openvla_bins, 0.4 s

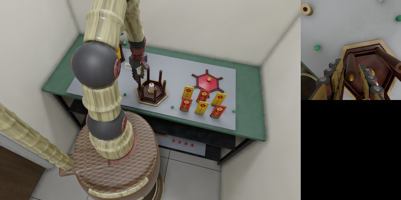R -68 -139 1140, -2 54 84, 79 -51 34, 30. Base. Camera 1039, 2 -54 -84

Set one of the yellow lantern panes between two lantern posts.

128 117 111 128 124 121 58 128 128 128
